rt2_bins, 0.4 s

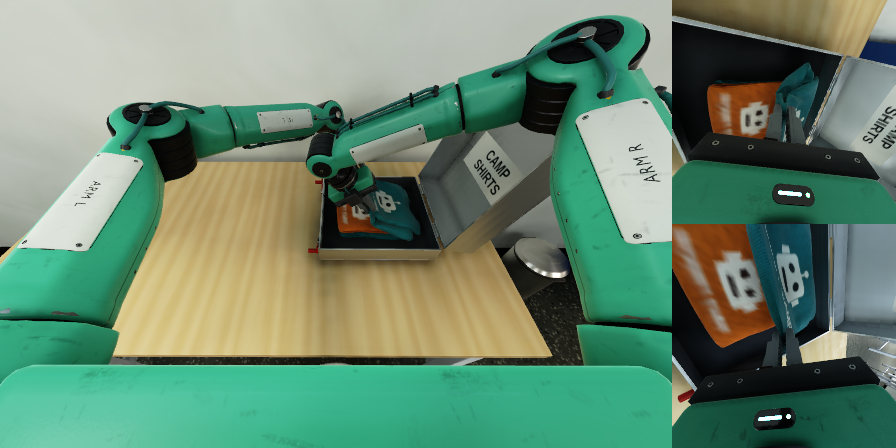R 559 -91 137, 7 -55 -83, 0 -83 55, 7. L 708 -87 134, -5 -55 -84, 1 -84 55, 7. Base. Head 0 50. Camera 134 0 580, 64 0 -77, 0 -100 0

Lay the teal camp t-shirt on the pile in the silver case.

0 128 156 107 125 128 129 244 128 156 108 124 128 128 243 128 128 128 128 128
